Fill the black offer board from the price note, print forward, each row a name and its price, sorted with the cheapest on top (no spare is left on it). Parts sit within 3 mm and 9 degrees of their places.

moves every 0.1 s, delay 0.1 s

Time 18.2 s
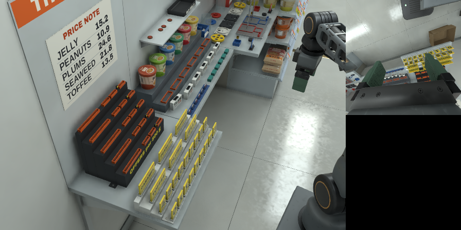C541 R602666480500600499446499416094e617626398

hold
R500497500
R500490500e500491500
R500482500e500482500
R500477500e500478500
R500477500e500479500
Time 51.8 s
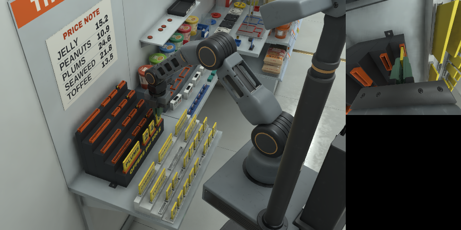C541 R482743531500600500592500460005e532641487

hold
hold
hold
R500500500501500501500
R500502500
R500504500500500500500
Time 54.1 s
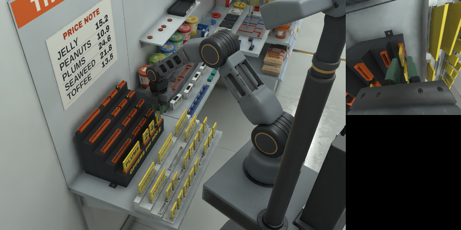C541 R484740530500600500592500460020e533639486

R535504496
R535507496
R533508497
R526509497
R518508497
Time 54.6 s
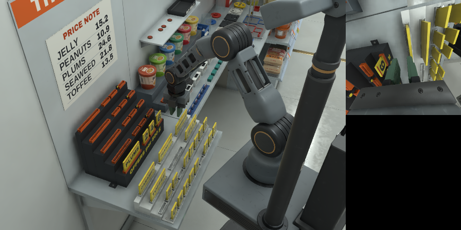C541 R503743529499600500592501460020e543632485

R510506498
R504503500
R501501500
hold
hold
R500504500
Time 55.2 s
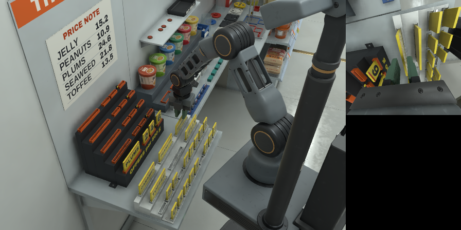C541 R506745528500600500592500460020e543632486

R500511501500500500493
R500514501
R500512500
R500508500
hold
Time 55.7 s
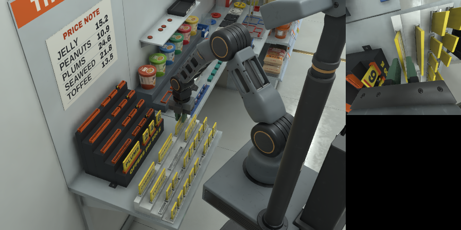C541 R506750529500600500592500460013e541635488

hold
R501500499500500500487
hold
R500500500
hold
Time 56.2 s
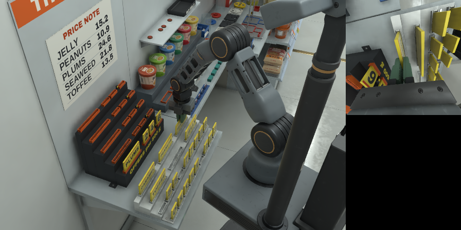C541 R506751529500600500592500460005e541635488

R500497500
R500487500
R497478498
R487477489
R475481479
R467484472
